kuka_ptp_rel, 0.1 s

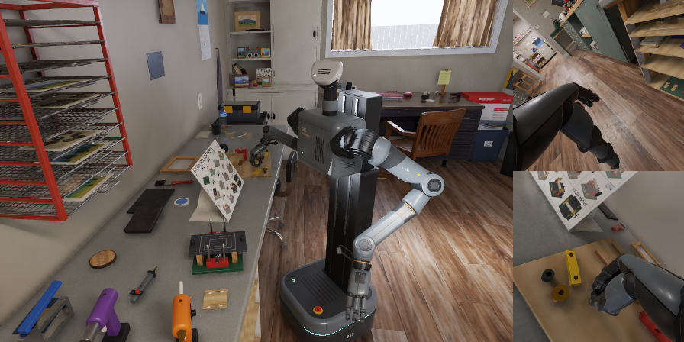R joints -38 11 65 117 69 -83 -48, 114 -609 783, 0 0 -100, 99 -11 0, 9, tips 17 34 123, 25 59 124, 6 60 125, -13 40 63. L joints -53 37 -9 116 -21 -43 84, 240 435 634, 0 0 -100, -71 -70 0, 96, tips 17 13 122, 29 -106 123, 6 -107 125, -18 -107 121. Torso joints 602. Base. Camera 902 1078 1568, -38 -83 -41, -90 43 -4

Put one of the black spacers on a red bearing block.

R: PTP_REL {A1 -0.22, A2 0.36, A3 0.69, A4 0.88, A5 0.55, A6 -0.84, A7 0.89}
R: GRIP(0.0)
R: SET_ring({ring_x 0.0, ring_y 0.0, ring_z -1.7})
L: PTP_REL {A1 -0.07, A2 0.04, A3 0.04, A4 0.11, A5 0.04, A6 -0.03, A7 -0.01}
